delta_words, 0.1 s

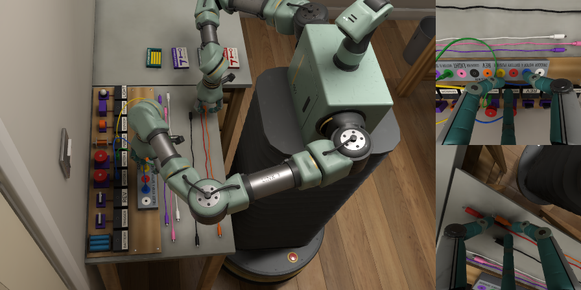R 116 1256 922, 0 100 5, 13 4 -99, 30, tips 0 -38 146, 14 8 147, -14 8 146. L -64 1177 650, 2 100 0, 59 -1 -81, 30, tips 0 37 146, 13 -8 147, -14 -8 147. Base. Camera 1297, 10 85 52, 99 -12 0

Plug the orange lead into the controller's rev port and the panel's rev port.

R right 0 close 1t500500500i500500500m500500500 L right 1 up 4 near 2 tipaway 0 close 1t500500500i500500500m500500500 B500500500
